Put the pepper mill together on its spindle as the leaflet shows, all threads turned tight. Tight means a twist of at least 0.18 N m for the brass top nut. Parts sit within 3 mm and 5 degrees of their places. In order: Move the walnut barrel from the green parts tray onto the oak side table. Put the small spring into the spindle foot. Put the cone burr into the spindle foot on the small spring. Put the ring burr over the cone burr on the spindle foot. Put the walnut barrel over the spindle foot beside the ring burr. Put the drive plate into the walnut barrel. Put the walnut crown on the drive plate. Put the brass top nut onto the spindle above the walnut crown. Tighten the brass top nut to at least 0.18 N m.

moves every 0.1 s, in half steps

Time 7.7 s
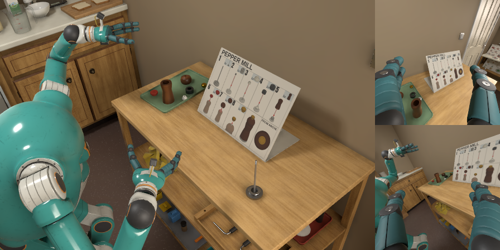C539 R459681443506507600596527493126t500425646i512574647m488574647e419739368 L438639567600507498498495400126t500575645i512426647m488426647e336683607

hold
B502498501
B507494503
B513488505
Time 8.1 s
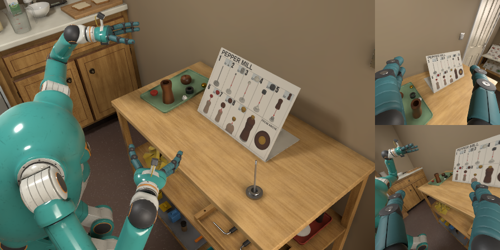C539 R461681443505507600596527493126t500425646i512574647m488574647e420739368 L439639566600507499499495400126t500575645i512426647m488426647e336683606

B520482508
B526477510
B531473513
B535469514
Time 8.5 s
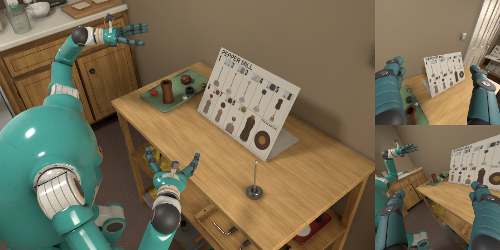C539 R473681439502507600596527496126t500425646i512574647m488574647e435739363 L448639562600507501502495400126t500575645i512426647m488426647e344683599

B538467515
B540466516
B540465517
B539466516
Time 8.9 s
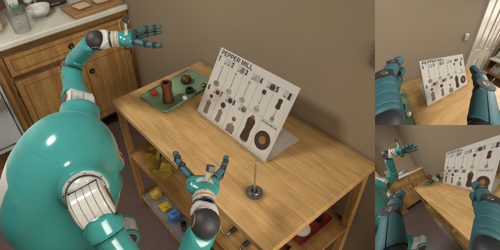C539 R497681433497507600596527501126t500425646i512574647m488574647e460739356 L465640555600507507507495400126t500575645i512426647m488426647e358683587

B537468515
B534470514
B530474512
B525478510
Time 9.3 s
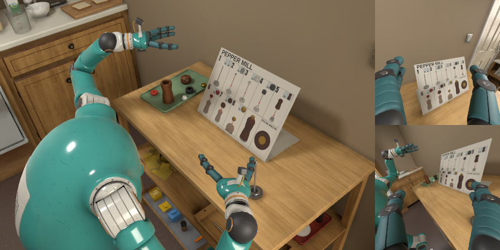C539 R515681429493507599596527505126t500425646i512574647m488574647e482739350 L478639550599507511511495401126t500575645i512426647m488426647e370683578

B519484507
B512489505
hold
hold
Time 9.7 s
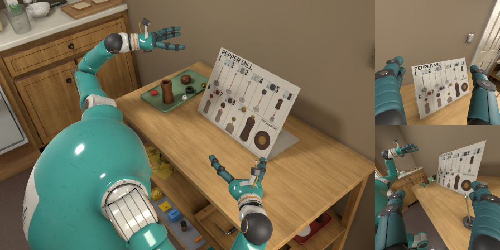C539 R521681428491507599596527506126t500425646i512574647m488574647e491739349 L482639548599507512512495401126t500575645i512426647m488426647e375683574

hold
hold
hold
hold
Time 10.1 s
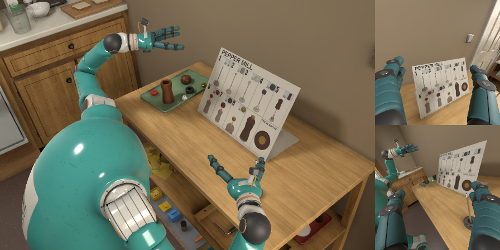C539 R520681429492507599596527506126t500425646i512574647m488574647e490739349 L482639548599507512512495401126t500575645i512426647m488426647e375683574

hold
hold
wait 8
R501500498t500502500i500498500m500498500 L510510497497504500500t500497500i500503500m500503500
R502502497498500499500t500511500i500489500m500489500 L521520498493508500500t500489500i500511500m500511500
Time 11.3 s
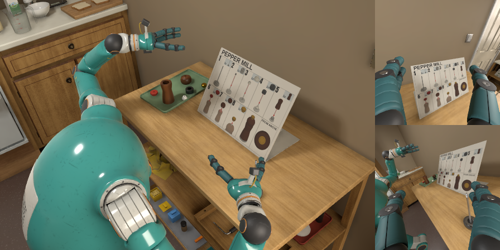C539 R520681428492507599596527506126t500426646i512572647m488572647e490739349 L483641548599507510510494401126t500573646i512428647m488428647e375683574

R506504495t500512500i500488500m500488500 L537526517481510498500t500488500i500512500m500512500
R509506492497500498500t500510499i500489499m500489499 L551532535470512497500t500489500i500511500m500511500
R511506488495500496500t500508499i500490499m500490499 L563540542456516495500t500492500i500511500m500511500
R511506488495500496500t500506500i500489500m500489500 L569544539449520492500t500494500i500511500m500511500e506514502
